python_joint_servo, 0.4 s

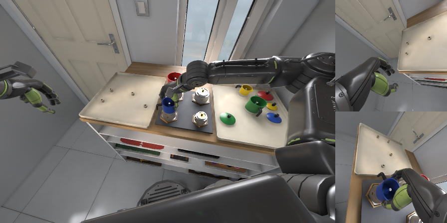R joints 102 47 -102 119 70 -56 48, 459 -99 111, -1 -1 -100, 84 54 -1, 62, tips 16 8 124, 24 85 125, 6 85 125, -10 41 58, -21 41 53. L joints 103 77 -83 121 73 -83 54, 445 335 204, 1 -1 -100, -99 -17 -1, 31, tips 16 -24 124, 23 -69 125, 6 -70 125, -10 -40 66, -21 -39 59. Torso joints 407. Base. Camera 96 -14 501, 62 -13 -77, -20 -98 0
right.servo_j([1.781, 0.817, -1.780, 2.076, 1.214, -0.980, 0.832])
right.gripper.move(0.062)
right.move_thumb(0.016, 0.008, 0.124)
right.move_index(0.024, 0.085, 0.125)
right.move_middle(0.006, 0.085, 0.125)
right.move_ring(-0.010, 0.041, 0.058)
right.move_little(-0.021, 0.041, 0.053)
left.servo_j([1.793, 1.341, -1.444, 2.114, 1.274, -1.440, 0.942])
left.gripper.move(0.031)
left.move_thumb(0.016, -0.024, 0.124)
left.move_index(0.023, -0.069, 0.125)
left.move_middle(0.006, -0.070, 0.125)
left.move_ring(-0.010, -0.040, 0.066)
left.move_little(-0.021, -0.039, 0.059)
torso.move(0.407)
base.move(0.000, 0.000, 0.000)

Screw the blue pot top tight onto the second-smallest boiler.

right.servo_j([1.768, 0.592, -1.765, 2.095, 1.032, -1.526, 1.750])
right.gripper.move(0.047)
right.move_thumb(0.018, 0.039, 0.119)
right.move_index(0.023, 0.070, 0.124)
right.move_middle(0.005, 0.070, 0.122)
right.move_ring(-0.011, 0.042, 0.056)
right.move_little(-0.021, 0.042, 0.051)
left.servo_j([1.791, 1.341, -1.445, 2.114, 1.272, -1.439, 0.943])
left.gripper.move(0.030)
left.move_thumb(0.015, -0.024, 0.124)
left.move_ring(-0.010, -0.040, 0.065)
